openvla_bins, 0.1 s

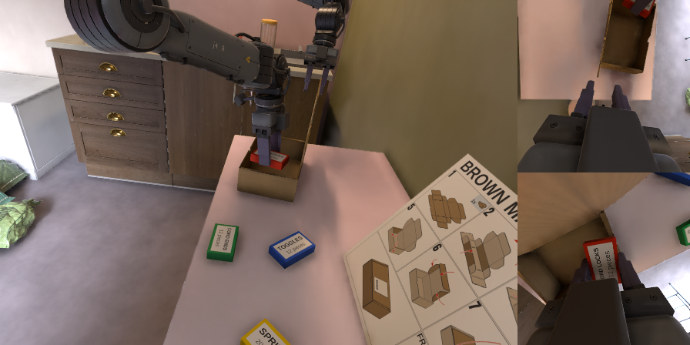R 29 -43 781, 3 88 47, -44 43 -79, 50. L 169 -256 943, -21 98 7, -97 -22 12, 36. Base. Camera 474, 10 -85 -52

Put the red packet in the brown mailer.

136 118 145 128 121 124 127 128 128 128 128 128 128 97 128 128 128
